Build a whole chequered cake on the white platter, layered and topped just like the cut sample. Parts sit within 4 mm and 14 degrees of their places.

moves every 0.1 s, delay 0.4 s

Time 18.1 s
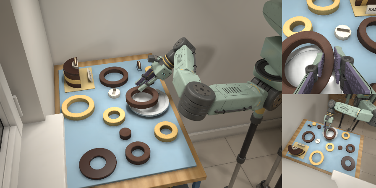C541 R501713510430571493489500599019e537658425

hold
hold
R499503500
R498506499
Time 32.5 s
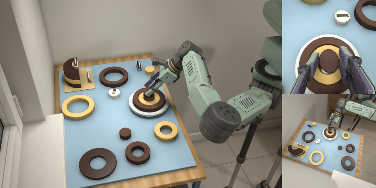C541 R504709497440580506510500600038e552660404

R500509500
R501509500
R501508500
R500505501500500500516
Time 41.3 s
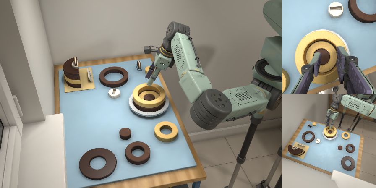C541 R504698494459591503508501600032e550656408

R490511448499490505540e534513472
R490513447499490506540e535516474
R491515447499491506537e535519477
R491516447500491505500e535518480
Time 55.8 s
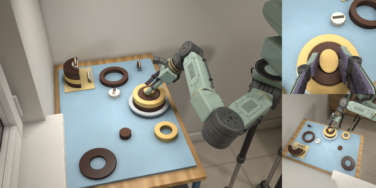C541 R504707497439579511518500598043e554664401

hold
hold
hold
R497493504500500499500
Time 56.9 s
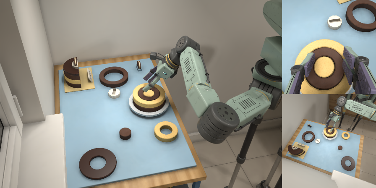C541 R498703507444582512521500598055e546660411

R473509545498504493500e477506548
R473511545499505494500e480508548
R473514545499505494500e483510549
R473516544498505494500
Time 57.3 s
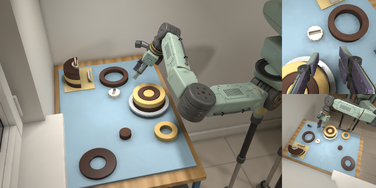C541 R488703523452587512526501596034e533659431

R476518539498504495500
R478519535499503496500
R484517525500502497500
R490513515
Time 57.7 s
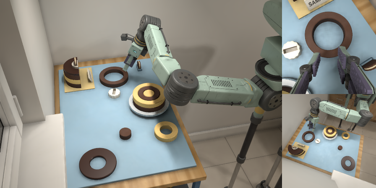C541 R476708542462592512533501595034e526663452

R495507507500501500500
hold
hold
hold
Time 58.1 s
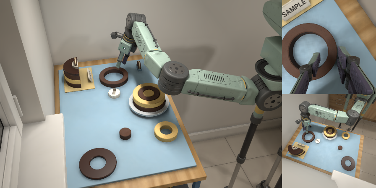C541 R468715555469594512536500593034e523669466

hold
R500505500
R500510500
R499515500e499504500
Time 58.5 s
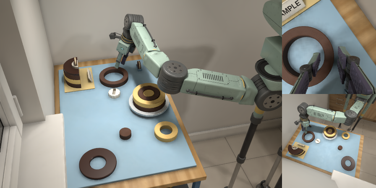C541 R468716556469594512537500593034e523669466

R500516500
R500514500
R500510500500500500484
R500506500
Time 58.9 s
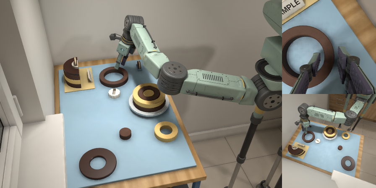C541 R467719556469594512537500593034e523671466

hold
R500501500
hold
hold
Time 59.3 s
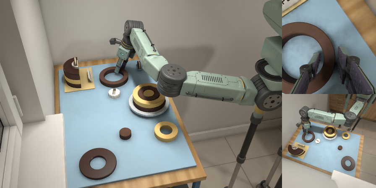C541 R467724556469594512537500593032e522673466

R500500500500500500494
hold
hold
R501491499
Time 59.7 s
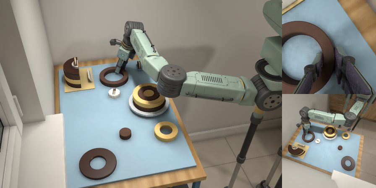C541 R467725556469594512537500593022e522673466

R502481497
R508468490500499500500
R516463482500498500500e505478481
R524463473500497500500e507476470
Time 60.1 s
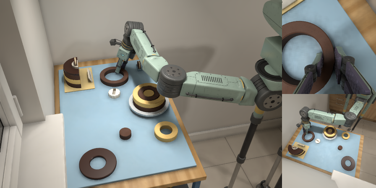C541 R468724556469594512537500593021e522672466

R529470468e508480466
R531477465499498499500e510484462
R533482462499497499500e512487460
R534486461e513491459
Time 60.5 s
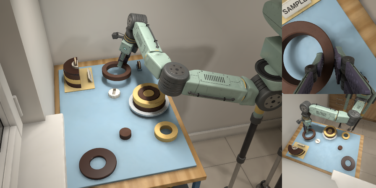C541 R474710549468594512534500594020e525664458

R535489460500498499500e516491458
R535494460500497499500
R535498461499497499500
R533503463499498499500
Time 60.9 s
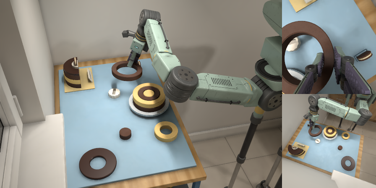C541 R489701532467594511531500595020e529659441

R528507468499498499500e517502467
R521509476
R514507485
R507505493
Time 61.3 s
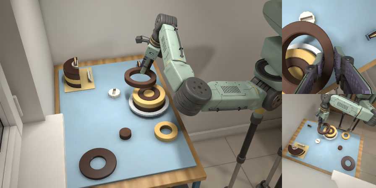C541 R502700518467594510528500596019e537658425

R502502498
hold
hold
R500503500
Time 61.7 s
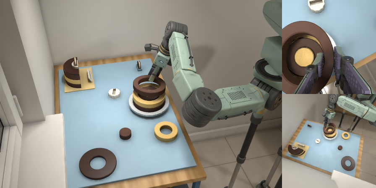C541 R508703511467594509527500596019e541659417

R499507500
R499509500
R500508500
R500506500
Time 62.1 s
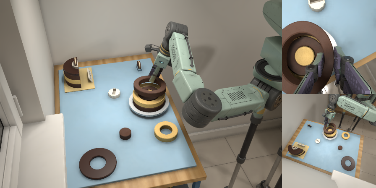C541 R508704511468594509527500596019e541660417

R500504500500500500511
hold
hold
hold
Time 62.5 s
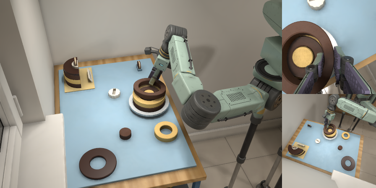C541 R508707511468594509527500596019e541661417

hold
hold
R500489500
R501478498500499501500
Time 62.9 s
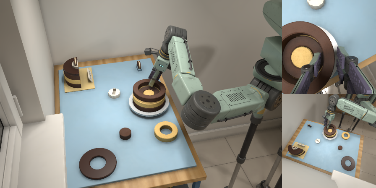C541 R508707511468594509527500596030e541662417

R503472486499493502500e511481494
R505471473499486503500e519477487
R506474465499482504500
R507480463498480504540
R507486463498481504540
R507489463498481504540e524486484
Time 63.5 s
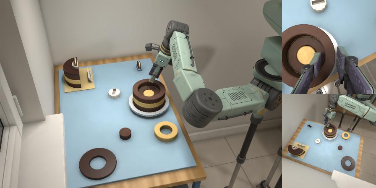C541 R509699507466594506521501598030e545655415

R507492463498481504540e524486485
R507495464498481504540e523489486
R507500464498481504540e522492487
R507504465498481504540
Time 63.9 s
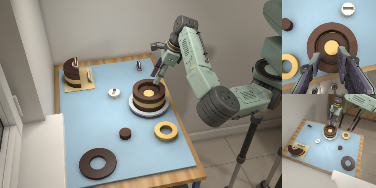C541 R512691492460591494493503600039e555649407

R507509466498481505536
R507514467497480505500
R507521470497480504500
R506525474498481504500
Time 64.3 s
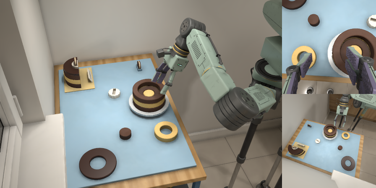C541 R515689477458588481466504594074e564646401

R505530477498481504500e504498499
R504533481498482504500e498498503
R503536486498483504500e490500506
R503536491499484504500e485503508
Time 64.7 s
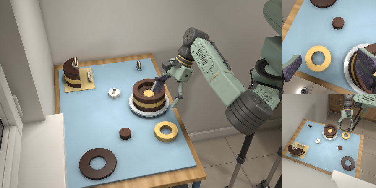C541 R518696464459585466441504580105e570646398

R502530494499488503500
R501520497499492502500
R501510499500496500500
hold
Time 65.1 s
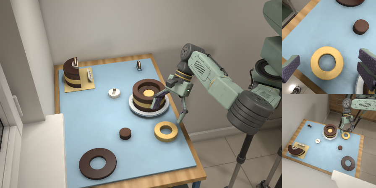C541 R520710456465581454422501562105e566646400

hold
hold
R499503500
R499506501
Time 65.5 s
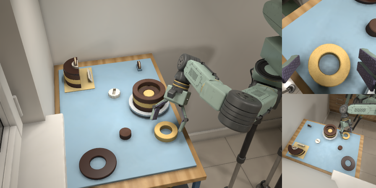C541 R520718455468580450416500554105e563647401

R500509501
R501510500
R500509500
R500506500
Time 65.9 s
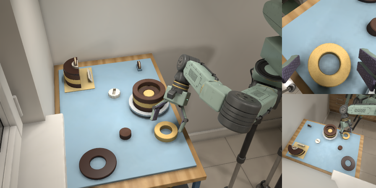C541 R520719455468580450416500554105e563648401

R500503500
hold
hold
R500500500500500500473
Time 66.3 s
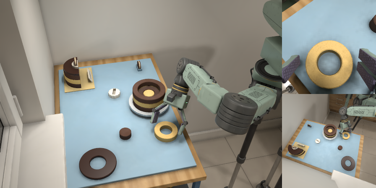C541 R520723455468580450416500554105e561649402

R500501500
hold
hold
hold
hold
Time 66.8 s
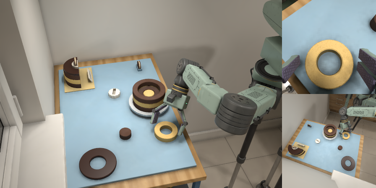C541 R520723455468580450416500554102e561650402

hold
hold
hold
hold
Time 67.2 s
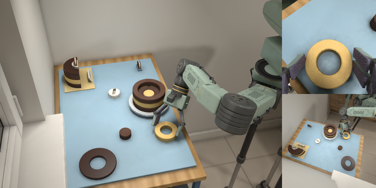C541 R520723455468580450416500554085e561650402

hold
R499491500500502500500
R499480501500505500500
R498467505500510500500e517486495
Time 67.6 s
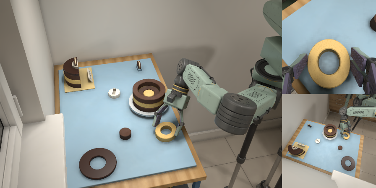C541 R520723455468580450416500554080e561650402

R496458509500515500500e520485495
R494457515500517500500e515488497
R492461521500518500500e507493500
R489467527500518500500e498495505
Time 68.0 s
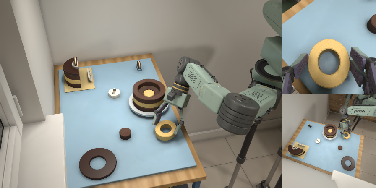C541 R520718456466581452419500558080e565647400

R487473531500518501500e491496509
R486481536500518501500e481503511
R485487539500518500500e470515513
R484494541500518500500e469516516
